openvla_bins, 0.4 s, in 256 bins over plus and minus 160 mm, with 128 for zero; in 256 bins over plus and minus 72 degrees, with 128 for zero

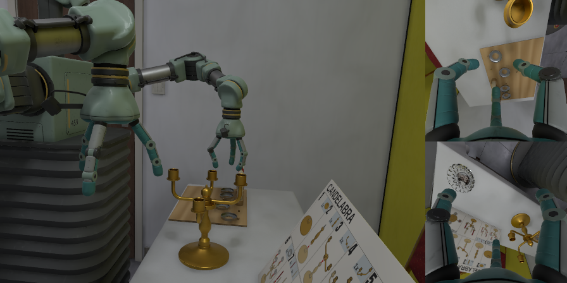R -176 54 553, -4 98 17, 10 -17 98, 142, tips 0 -82 147, 71 41 147, -71 41 147. L 53 73 1041, -5 98 17, -97 0 -25, 69, tips 0 43 147, 37 -21 147, -37 -21 147. Base. Camera 464, 4 -98 -17

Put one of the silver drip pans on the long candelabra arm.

128 128 128 128 128 128 255 128 128 128 128 128 128 128 128 128 132 178 156 128 124 127 124 128 128 128 128 128 128 128 128 128 128 128 128
